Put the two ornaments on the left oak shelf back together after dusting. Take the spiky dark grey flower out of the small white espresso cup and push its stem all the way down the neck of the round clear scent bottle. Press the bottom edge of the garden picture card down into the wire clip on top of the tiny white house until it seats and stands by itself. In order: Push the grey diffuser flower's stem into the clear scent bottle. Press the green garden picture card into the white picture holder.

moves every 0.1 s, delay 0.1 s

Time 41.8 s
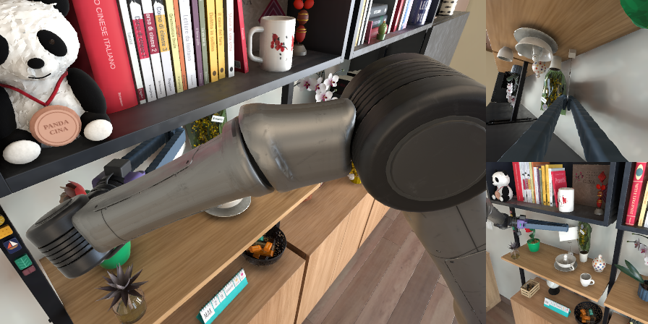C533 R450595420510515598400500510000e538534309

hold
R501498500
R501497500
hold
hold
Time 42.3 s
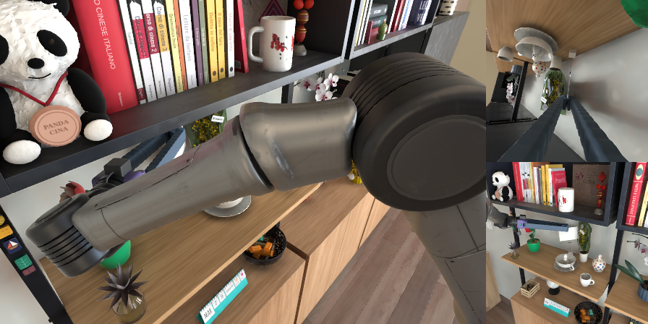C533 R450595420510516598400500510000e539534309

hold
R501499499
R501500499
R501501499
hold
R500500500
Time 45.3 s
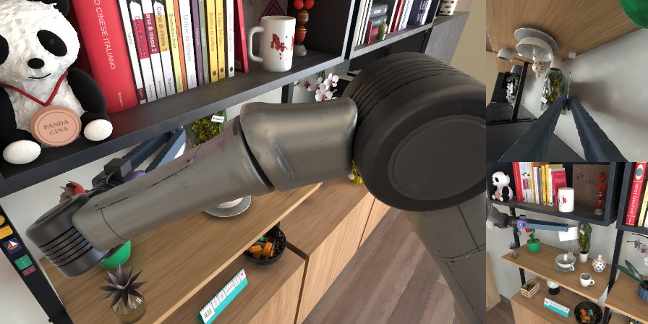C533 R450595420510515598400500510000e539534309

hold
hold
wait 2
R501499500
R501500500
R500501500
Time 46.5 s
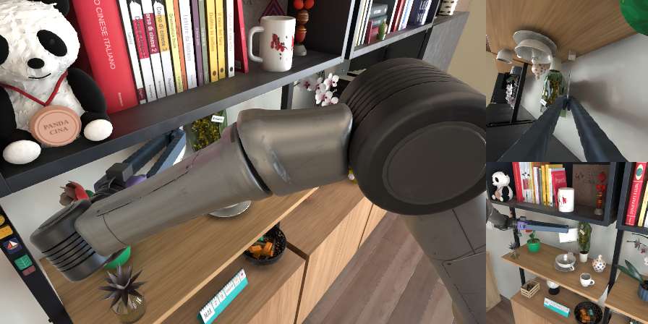C533 R450598420510515598400500510000e538536309

R501503500
R501503500
R501502499
R501501499
hold
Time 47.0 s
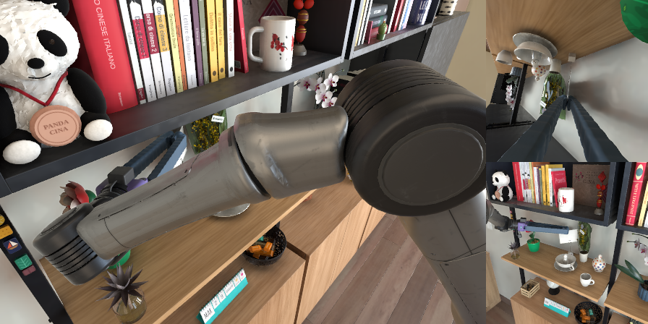C533 R450600420510515598400500510000e537536309

R500500500
hold
hold
R501499500
R501498500
R501497500
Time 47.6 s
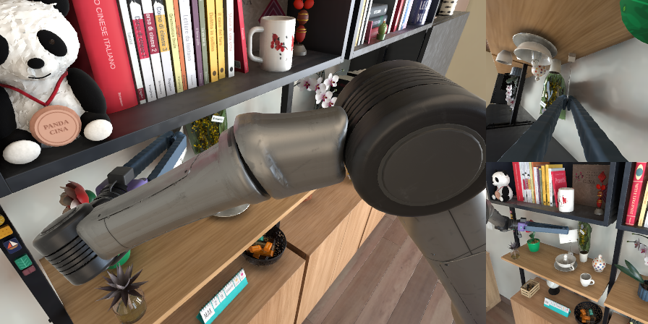C533 R450600420510515598400500510000e537536309

R500496499
R501496499
hold
hold
hold
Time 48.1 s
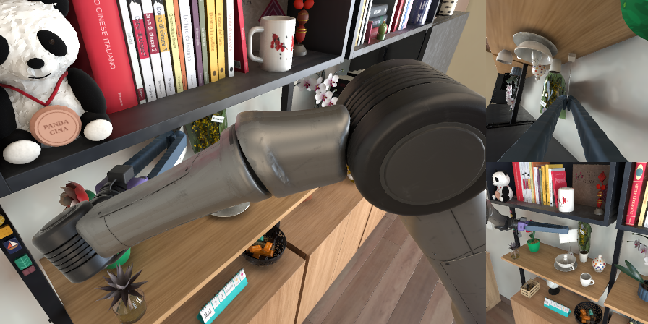C533 R450599420510516598400500510000e538536309

hold
R500499499
R500500499
hold
R501500500
R501499500500500501510
R501499499500500501507
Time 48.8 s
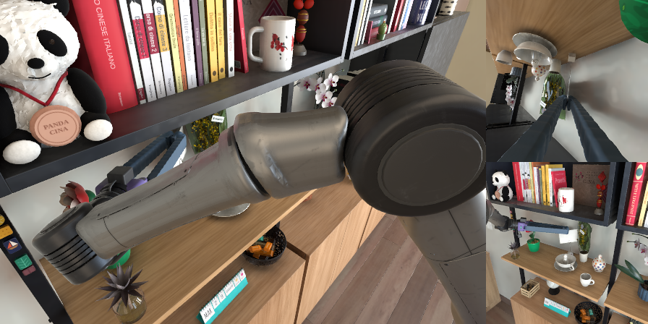C533 R450600420510516598400500510000e537536309

hold
hold
R501498500500500500517
R501497499
R500497497
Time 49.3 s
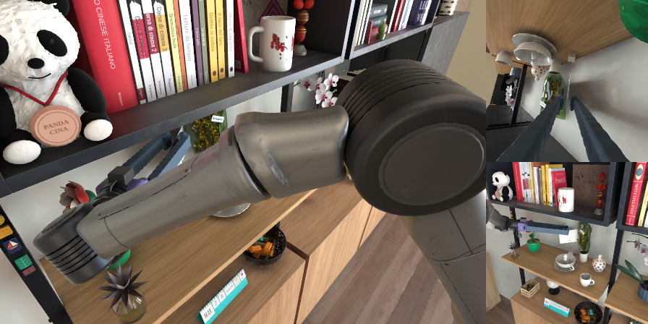C533 R450599420509516598400499510030e537536309

R500495493
R500492490
R500489486
R500487483
R500487481
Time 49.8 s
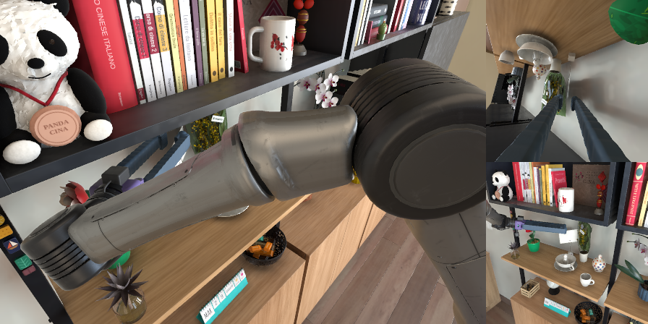C533 R450596415509516598400499510030e538535308

R501488479
R503490476
R506492473
R511495472
R516497470
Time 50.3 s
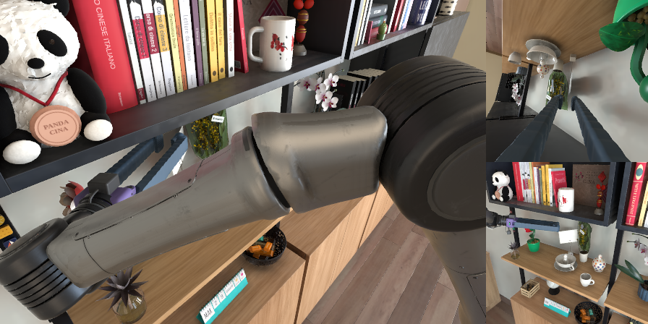C533 R451592403509516598400499509030e541533302

R523498469
R527497469
R525498471
R522499476
R516499483
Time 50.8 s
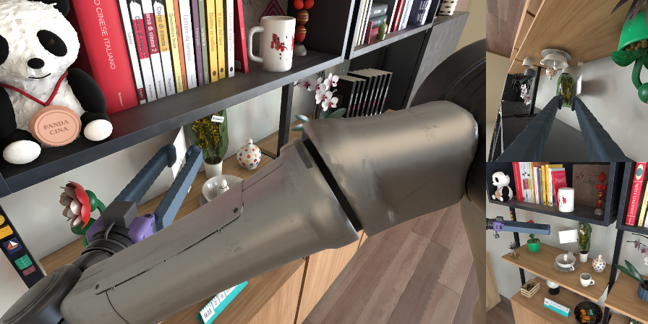C533 R463591387508515599400499508030e550528295

R510499490
R504499495
hold
R501499500
hold
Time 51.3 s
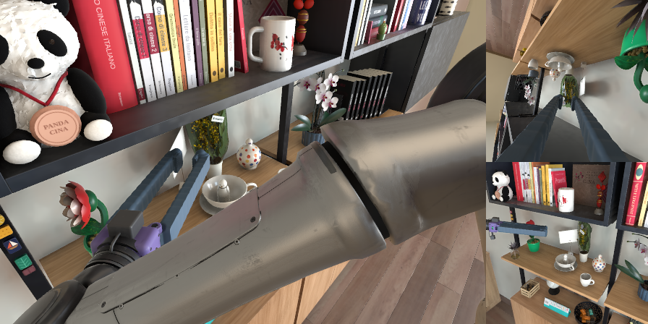C533 R467591383509516598400499509030e553526293

hold
hold
hold
hold
hold
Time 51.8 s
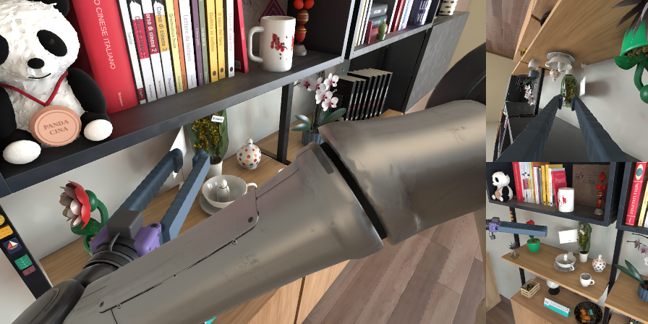C533 R467592383509516598400499510030e553527293

hold
hold
hold
hold
hold
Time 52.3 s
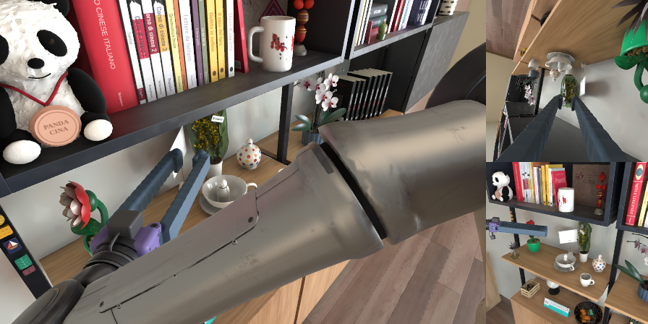C533 R467592383509516598400499510030e553527293

done
